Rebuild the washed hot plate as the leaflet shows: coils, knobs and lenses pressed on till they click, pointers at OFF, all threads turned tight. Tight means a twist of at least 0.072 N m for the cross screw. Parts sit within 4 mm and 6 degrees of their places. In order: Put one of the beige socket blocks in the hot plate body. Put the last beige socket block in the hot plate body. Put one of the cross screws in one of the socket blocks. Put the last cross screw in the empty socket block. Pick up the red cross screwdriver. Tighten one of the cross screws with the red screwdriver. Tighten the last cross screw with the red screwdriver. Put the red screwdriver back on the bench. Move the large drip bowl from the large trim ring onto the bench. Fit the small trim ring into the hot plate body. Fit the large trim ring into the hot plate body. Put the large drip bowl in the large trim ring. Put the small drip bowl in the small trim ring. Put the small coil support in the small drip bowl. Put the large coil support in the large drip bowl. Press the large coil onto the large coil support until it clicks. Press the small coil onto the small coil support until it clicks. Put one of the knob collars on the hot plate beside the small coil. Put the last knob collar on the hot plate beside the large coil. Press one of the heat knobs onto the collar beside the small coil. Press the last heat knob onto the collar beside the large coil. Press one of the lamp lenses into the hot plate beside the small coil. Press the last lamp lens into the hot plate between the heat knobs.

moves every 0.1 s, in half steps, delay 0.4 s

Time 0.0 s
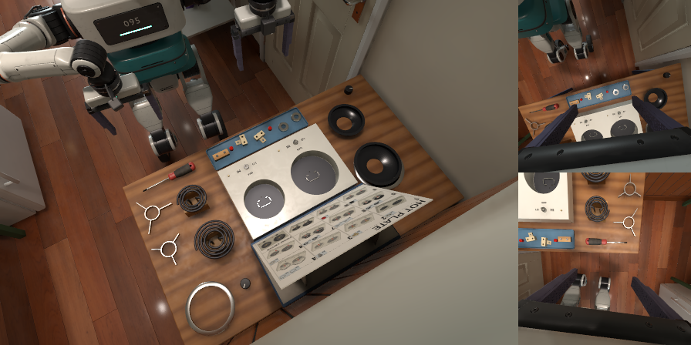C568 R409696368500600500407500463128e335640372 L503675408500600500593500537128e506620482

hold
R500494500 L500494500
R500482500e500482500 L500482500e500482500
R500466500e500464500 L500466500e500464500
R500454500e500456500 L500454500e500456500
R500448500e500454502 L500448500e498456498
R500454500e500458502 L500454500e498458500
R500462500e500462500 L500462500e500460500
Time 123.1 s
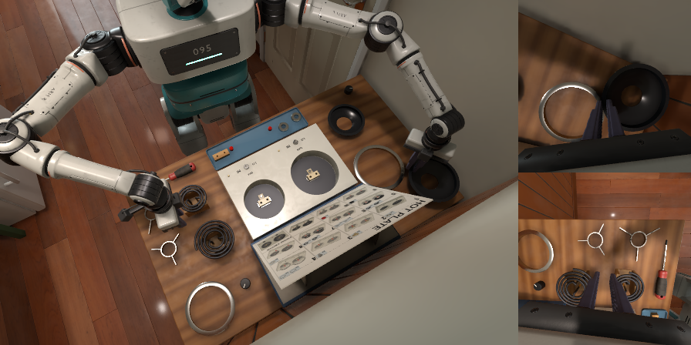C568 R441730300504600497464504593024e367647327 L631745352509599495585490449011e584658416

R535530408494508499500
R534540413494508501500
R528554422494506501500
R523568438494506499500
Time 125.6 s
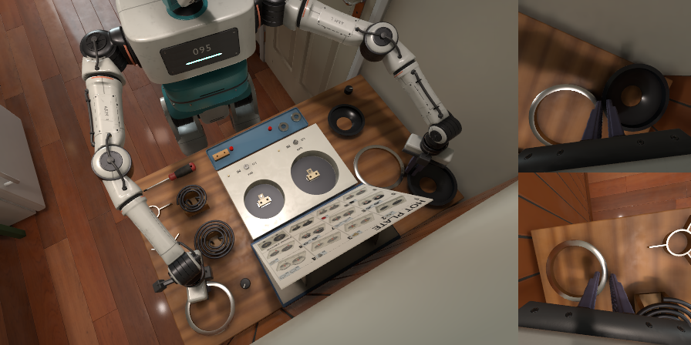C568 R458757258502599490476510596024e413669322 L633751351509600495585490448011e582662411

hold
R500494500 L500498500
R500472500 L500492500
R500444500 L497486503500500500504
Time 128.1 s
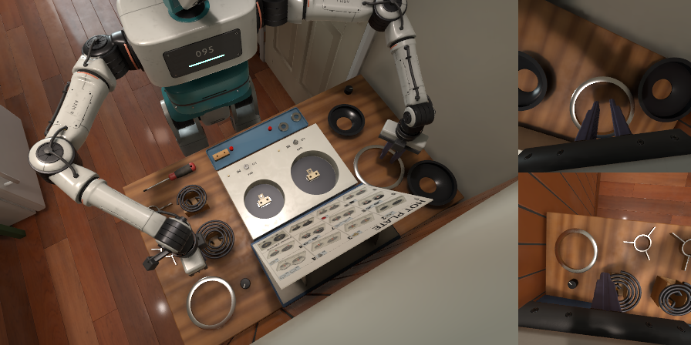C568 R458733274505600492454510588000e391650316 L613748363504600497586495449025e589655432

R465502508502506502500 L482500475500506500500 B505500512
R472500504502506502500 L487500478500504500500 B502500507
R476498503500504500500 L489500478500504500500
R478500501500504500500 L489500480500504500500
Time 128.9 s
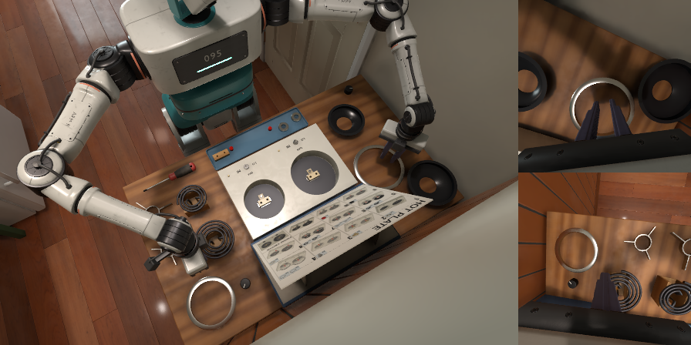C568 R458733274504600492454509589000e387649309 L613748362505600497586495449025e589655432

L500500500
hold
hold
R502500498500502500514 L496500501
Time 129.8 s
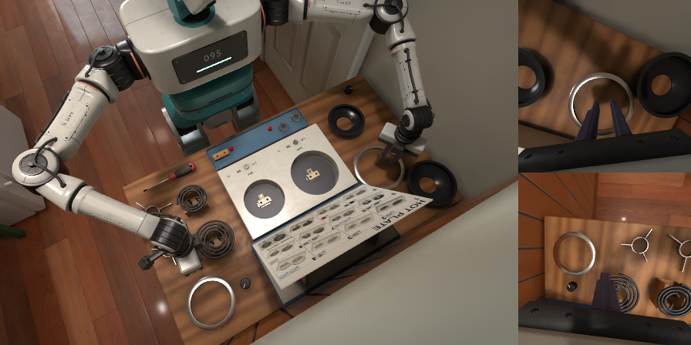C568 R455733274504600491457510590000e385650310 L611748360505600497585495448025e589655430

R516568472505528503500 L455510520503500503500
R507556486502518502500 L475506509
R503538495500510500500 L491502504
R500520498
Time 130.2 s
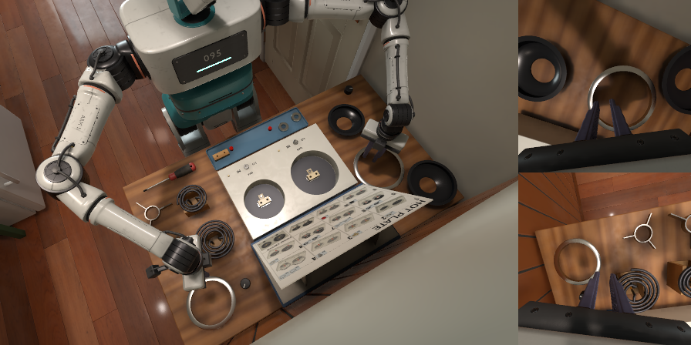C568 R461741265501600498490502600024e402656307 L595751367502600499585498448025e590655437

R500508500
hold
hold
hold
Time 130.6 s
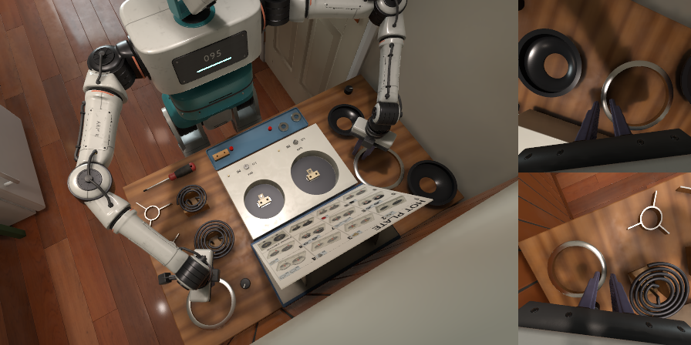C568 R463751262500600501502499600024e407661307 L590753369501600500585499448025e590656438

R502510500
R502520500
R502520500
R500516498
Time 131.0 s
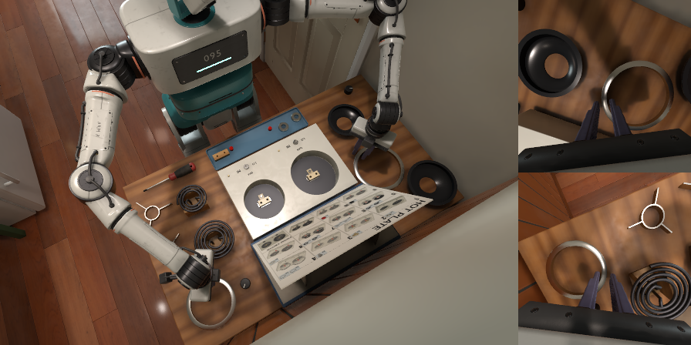C568 R463752262500600500502500600024e407662307 L590752369500600500585500448025e590656438

R500510500
R500506500
hold
hold
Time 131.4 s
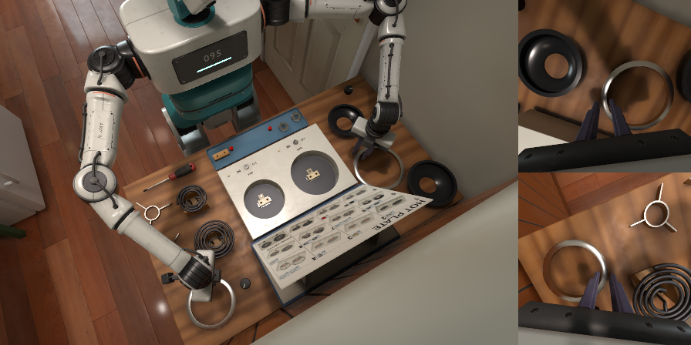C568 R463756262500600500502500600024e408664307 L590752369500600500585500448025e590656438

R500500500500500500476
hold
hold
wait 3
R500494500
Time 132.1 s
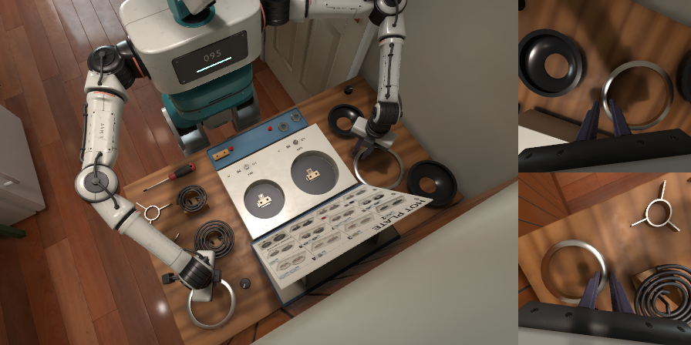C568 R463757262500600500502500600024e409665307 L590752369500600500585500448025e590656438

R500472500
R500444502
R497426513498492500500 L500500500
R494422528500484500500
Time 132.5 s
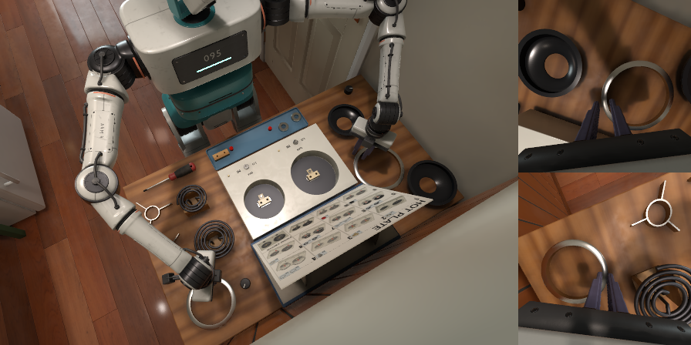C568 R463757262500600500502500600012e409665307 L590752369500600500585500448025e590656438

R489430552500478500500e453452502
R487442574502474500500
R487456591502472500500
R491470598502472502500
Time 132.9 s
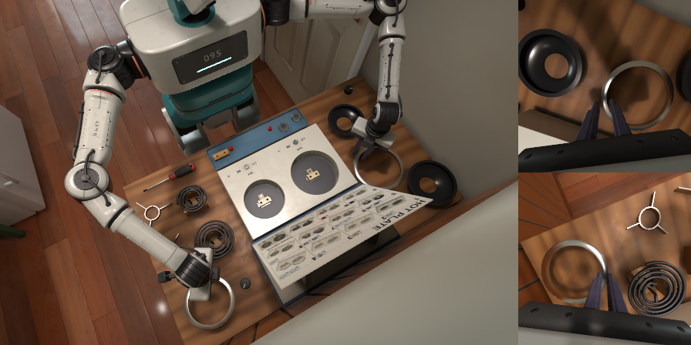C568 R463747263500600499500501600012e405659307 L590752369500600500585500448025e590656438

R498480603502470502500
R504490605502468502500
R514496603502468500500e498488502
R526502601502468500500
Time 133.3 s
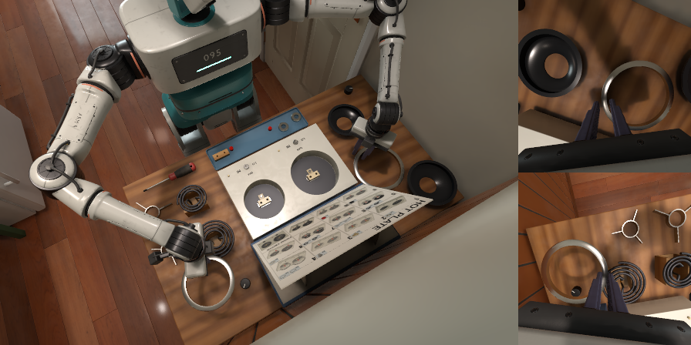C568 R460733281500600499478501598012e390649309 L590753369500600500585500448025e590655438

R537508596500466500500
R548514592500464500500
R561518583502464500500
R571520573502464500500
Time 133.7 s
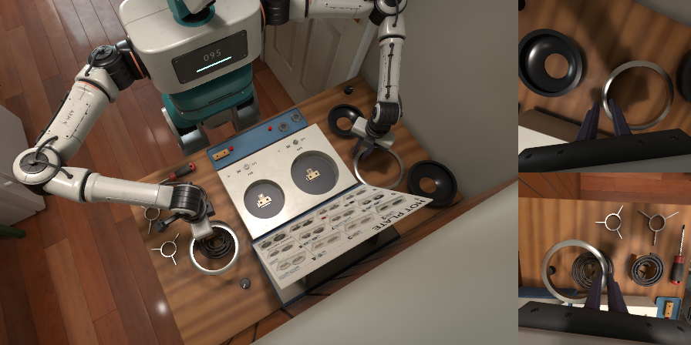C568 R461731301500600499458501591012e388647310 L590752369500600500585500448025e590656438

R577520561502464500500
R576520549500464500500e586508502
R558516532500470498500e567506506
R539510518500478498500
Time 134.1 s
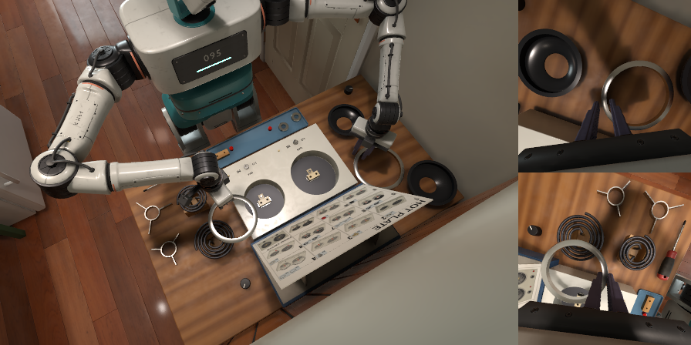C568 R471733321500600499436500576012e399647308 L590752369500600500585500448025e590656438

R520504508500486498500
hold
hold
R500500500
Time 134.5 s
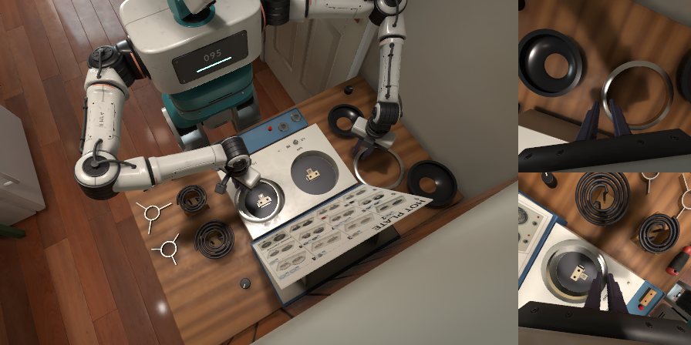C568 R486738332499600500418499557012e418650308 L590752369500600500585500448025e590656438

hold
hold
hold
R502506500 L500510500
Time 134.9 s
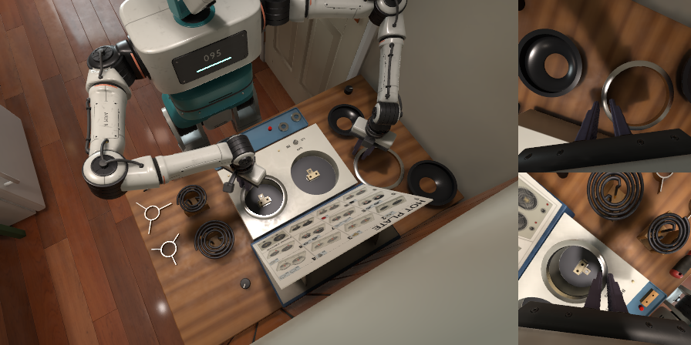C568 R489738333500600500414500552012e421650308 L590752369500600500585500448025e590656438

R502514500 L500518502
R502518500 L500520500
R502514500 L500516500
R500510498 L498510500
R500506500500500500510 L498506500500500500475
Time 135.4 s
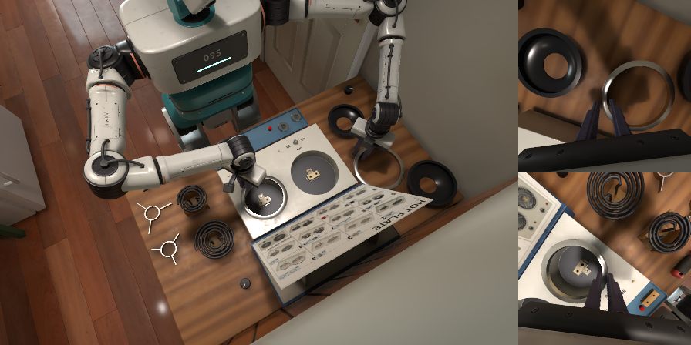C568 R489739333500600500415500552012e421650309 L590754369500600500585500448025e590656438

R500502500500500500507
hold
hold
hold
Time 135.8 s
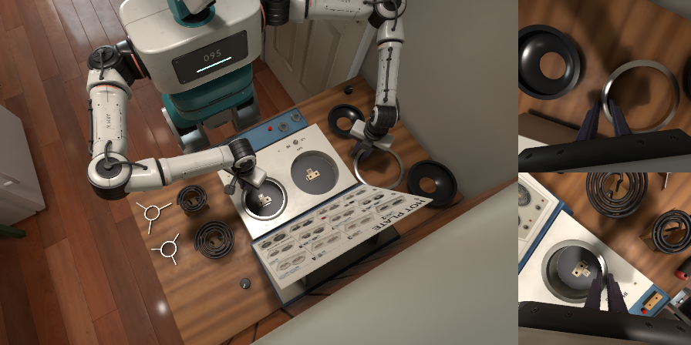C568 R489742333500600500415500552012e422652309 L590757369500600500585500448025e590657437

hold
L500494500
R498494500e498500500 L500474500e501484506
R498484498500502500512e494490499 L502448498e501476512
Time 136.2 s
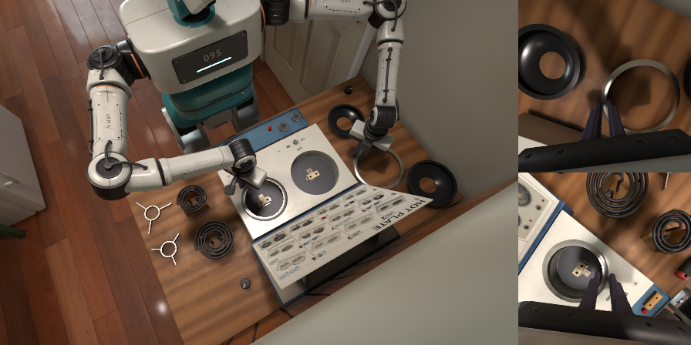C568 R489742333500600500415500552022e422652309 L590757369500600500585500448013e590657437

R483470487500512500500e475480497 L500428500500500500500e502476518
R463462473500524500521e452476494 L500418500e500478518
R442470459500532500500e427480495 L496414501500504500500e501476516
R427480446500534500524e411486497 L490412500500510500500e498472517
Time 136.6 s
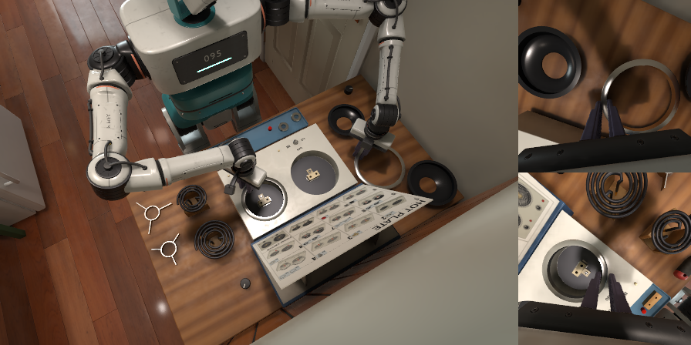C568 R489741333500600500415500552019e422652309 L590753369500600500585500448013e590656437

R420490442500534500500e406494502 L475410499500516500500
R420496442500532500507e409500507 L459412499502522500500
R417502440500530502500e415502512 L436432497502530500500
R417506440500530502506e418502518 L414462498500538500500
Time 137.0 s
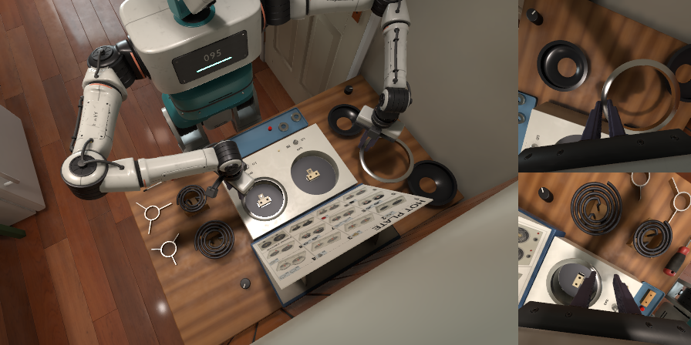C568 R477734324500600500428500570047e406647307 L589733369500600500584500445013e590649443

R420508442500530500500 L403494498500540500500
R420510442500530500500 L400520499500540502500
R419516440500530502500 L403540498500538502500
R420522442498530502500 L409552497500536502500
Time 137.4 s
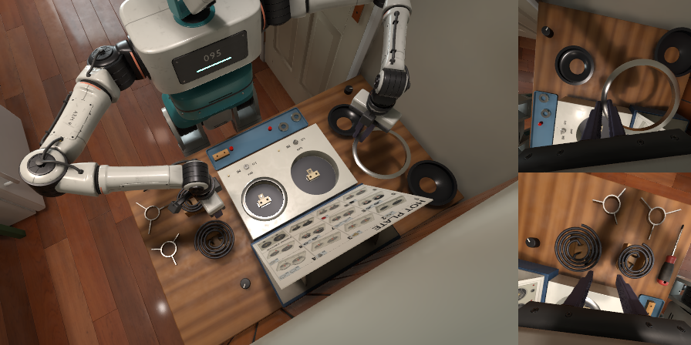C568 R462734312500600500445500583060e391648309 L578719369500600500572500431013e589645443

R422528443498530500500 L418558497498536502500e495508450
R425532445500532500500 L428560499498534500500
R432542449500532500500 L449552501498526500500
R442550457498530502500 L471540500500518500500
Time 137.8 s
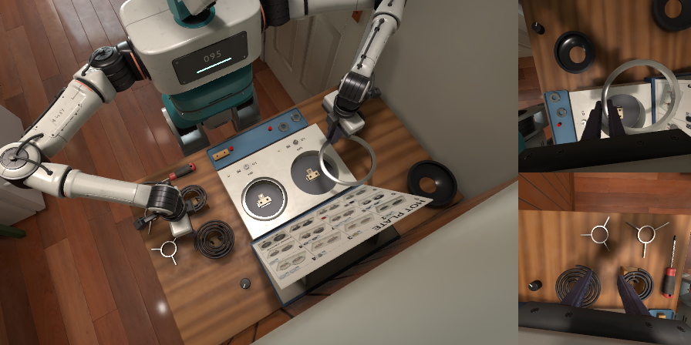C568 R444737299500600501466500594060e374650314 L557724368501600500548500412013e589645436

R461544472498522502500 L489522498500510500500
R483534485498514500500
R495520495 L500500500
R500508500500502500500
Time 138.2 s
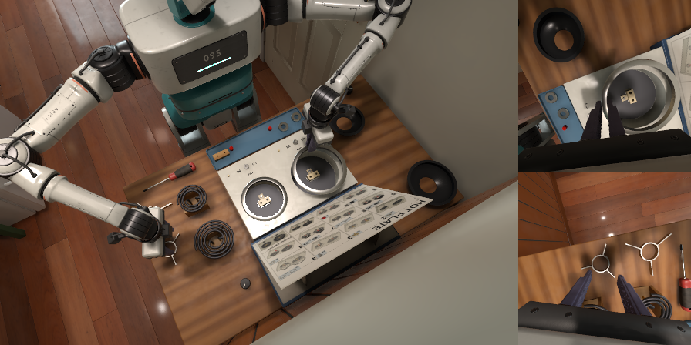C568 R428745287501600501489499599060e364653319 L543736368500600500527500404013e588648425

hold
R500500500
hold
hold
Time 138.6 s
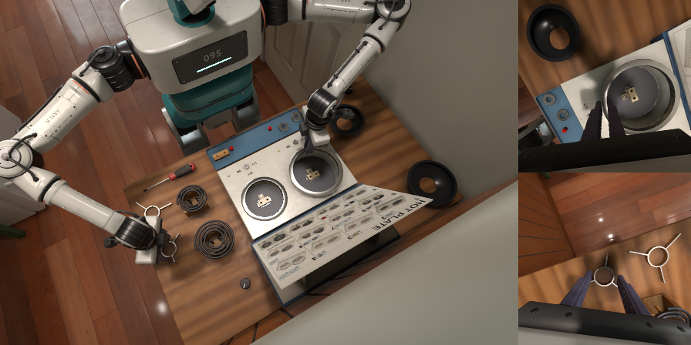C568 R424752285500600500498500600060e364656320 L542738368500600500524500403013e587649423

L500506500498500500500
L500514502
L500518502
L500516500
L498510500
L500506500500500498510
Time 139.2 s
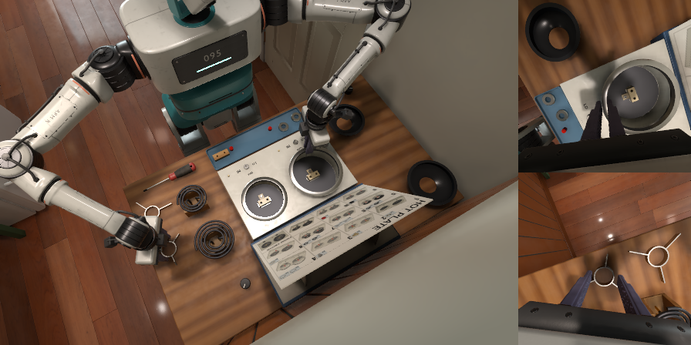C568 R424752285500600500499500600060e364656319 L542740368500600500524500403013e588650424

L500502500500502498507
hold
hold
hold
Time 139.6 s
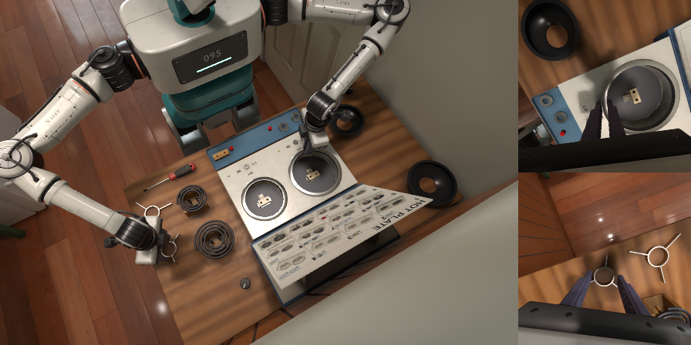C568 R424752285500600500498500600060e364656319 L542742368501600500524500403013e587651423

hold
hold
L500494498
L503484497500498500500
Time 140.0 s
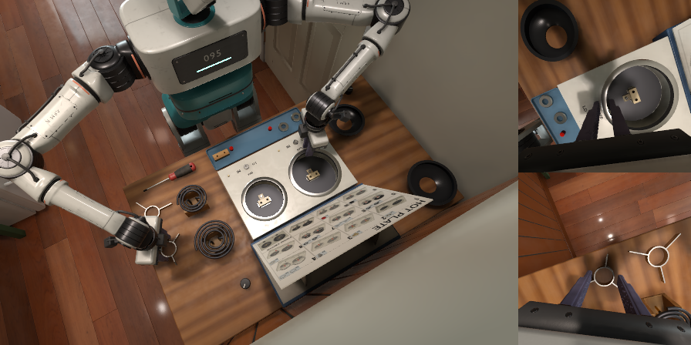C568 R424752285500600500499500600060e364656319 L542742368501600500523500403020e587651423

L525474495498490500500
L551470491498480498500
L577480487498476498500e506490538
L594492482498474498500e506496536
L604502480499476496500e504500526
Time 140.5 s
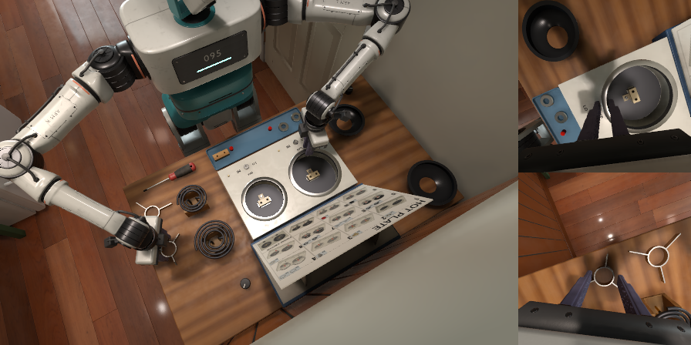C568 R424752285500600500498500600060e364656319 L542740368501600500524500403020e587650423

Re502498502 L604508480499476496500
L604510480497478497500
L604512482497478497503
L604514482497478497500
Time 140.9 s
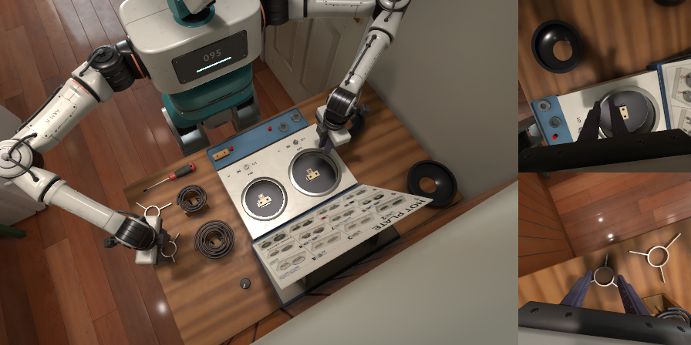C568 R424752285500600500498500600060e364656319 L561736364502600498542498409020e589648432

L602516480497478497500
L602516480497478497500
L602516480497480497500
L602518480495480497500
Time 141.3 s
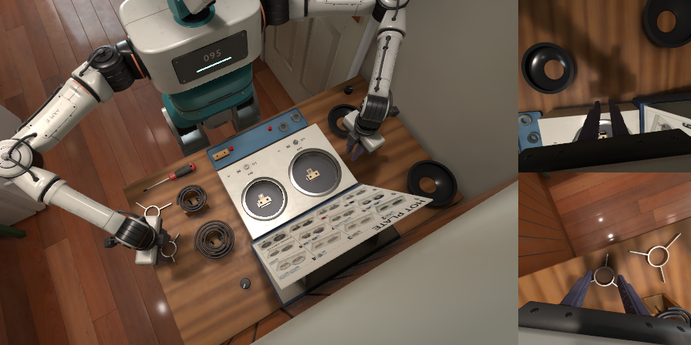C568 R424751285500600500498500600060e364656319 L581738361504600498556496417020e589650434

L602520480495478497500
L600520478495476497500e491518451
L592518480497476497500e484520444
L568514485497478497500e486520452
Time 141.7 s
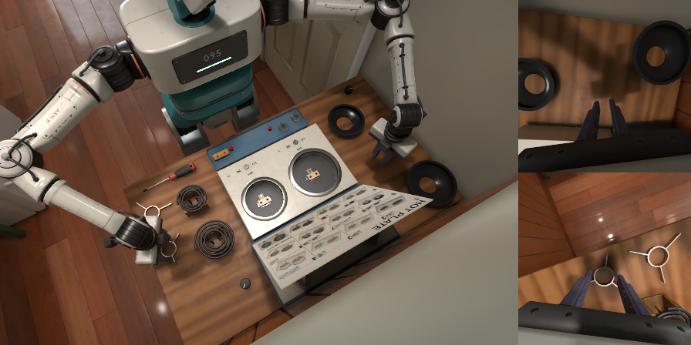C568 R424752285500600500498500600060e364656319 L604742357505600497569494427023e589653430

L545510490497482497500
L523504495498490498500
L509502496
hold
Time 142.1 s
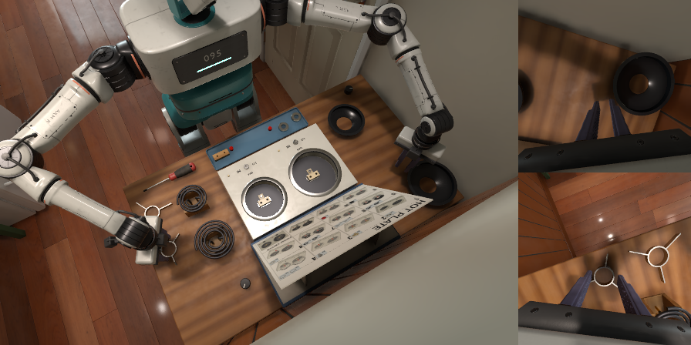C568 R424752285500600500498500600060e364656319 L626746353507600495580491441023e587658420

L500500498500500498500
hold
hold
L502508500
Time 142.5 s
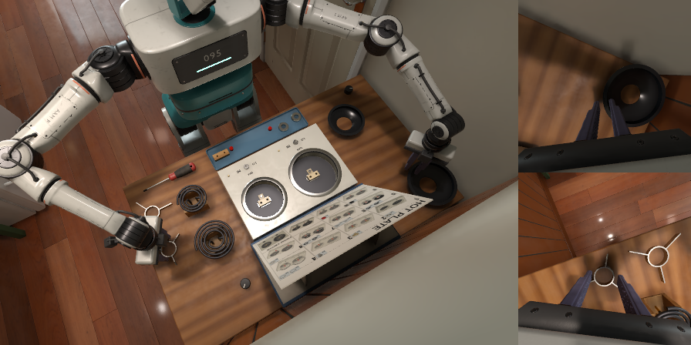C568 R424752285500600500498500600060e364656319 L632747352508600495585490448023e585660415

L504516499
L502520500
L500516502
L500510500
